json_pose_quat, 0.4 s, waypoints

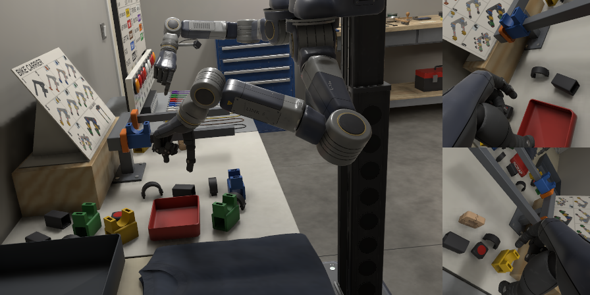R 502 -325 200, 25 0 -97, 0 100 0, 39, tips 15 10 124, 15 84 126, 6 44 74, -10 40 66, -22 39 59. L 442 306 153, 9 -3 -100, -73 68 -9, 43, tips 15 -7 125, 15 -86 126, 6 -44 74, -10 -40 66, -21 -39 60. Base. Camera 353 1363 560, -2 -94 -34, -100 5 -8
{"right": {"position": [0.502, -0.325, 0.200], "rotation": [0.128, 0.002, 0.992, 0.000], "gripper": 0.039, "thumb": [0.015, 0.010, 0.124], "index": [0.015, 0.084, 0.126], "middle": [0.006, 0.044, 0.074], "ring": [-0.010, 0.040, 0.066], "little": [-0.022, 0.039, 0.059]}, "left": {"position": [0.442, 0.306, 0.153], "rotation": [0.035, -0.401, 0.915, -0.032], "gripper": 0.043, "thumb": [0.015, -0.007, 0.125], "index": [0.015, -0.086, 0.126], "middle": [0.006, -0.044, 0.074], "ring": [-0.010, -0.040, 0.066], "little": [-0.021, -0.039, 0.060]}, "base": [0.000, 0.000, 0.000]}

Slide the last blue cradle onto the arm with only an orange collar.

{"right": {"middle": [0.006, 0.044, 0.073], "little": [-0.021, 0.039, 0.059]}, "left": {"position": [0.414, 0.293, 0.147], "rotation": [0.053, -0.184, 0.980, -0.046], "index": [0.015, -0.087, 0.126], "middle": [0.006, -0.044, 0.075], "ring": [-0.010, -0.040, 0.067]}}
